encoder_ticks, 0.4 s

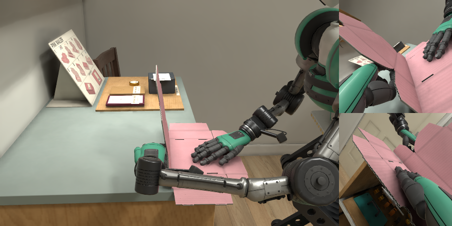R joints 18 27 -64 122 -14 -52 39, 364 85 803, 34 20 -92, 71 59 38, 28, tips 56 104 75, 26 142 99, 4 151 103, -18 145 97, -40 123 86. L joints 36 33 -9 68 103 -87 -84, 534 225 870, 10 -54 -83, -14 82 -55, 0, tips 33 -78 95, 29 -110 121, 5 -40 64, -10 -38 59, -22 -37 55. Torso joints 253. Base. Camera 381 1004 1347, 14 -92 -36, -99 -16 1
2250,2352,1322,3432,1883,1453,2488,28,56,104,75,26,142,99,4,151,103,-18,145,97,-40,123,86,2453,2422,1945,2819,3222,1059,1097,0,33,-78,95,29,-110,121,5,-40,64,-10,-38,59,-22,-37,55,253,0,0,2048

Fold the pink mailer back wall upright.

2258,2345,1319,3419,1906,1430,2479,15,56,104,75,26,140,100,4,144,111,-19,146,97,-40,122,86,2345,2498,1926,3082,3140,1106,1255,0,33,-78,95,29,-110,122,5,-40,64,-10,-37,59,-22,-37,55,252,0,0,2048
